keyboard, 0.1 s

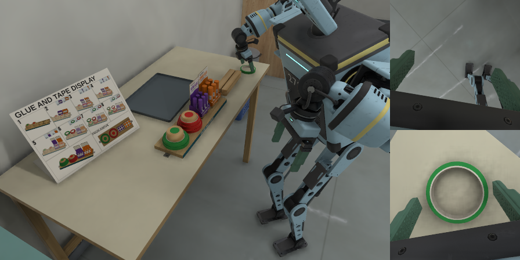R 293 799 1558, 33 93 15, 39 1 -92, 102. L 231 547 558, -19 98 -6, -18 3 98, 110. Base. Camera 833, -2 64 77, 100 3 0

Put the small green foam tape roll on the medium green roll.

R> f6
